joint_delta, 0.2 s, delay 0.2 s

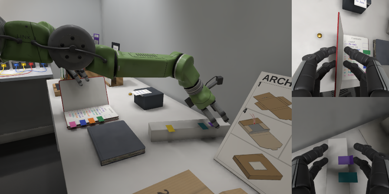R joints 21 45 24 16 8 -52 123, 782 -479 81, 58 -29 -76, -56 -82 -12, 56, tips 18 -34 147, 18 38 147, -18 38 147, -18 -38 147. L joints -5 -33 87 58 51 -103 120, 544 74 137, 40 -36 -85, -24 -93 28, 15, tips 18 15 147, 18 -15 146, -18 -15 146, -18 15 146. Torso joints 674. Base. Camera 170 -738 379, 65 67 -35, 72 -69 2

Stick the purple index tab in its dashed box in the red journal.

R509495507500517498487486t500508500i500492500m500491500r500509500 L500500500500500500500499t500500500i500501500m500500500r500500500 B500500500
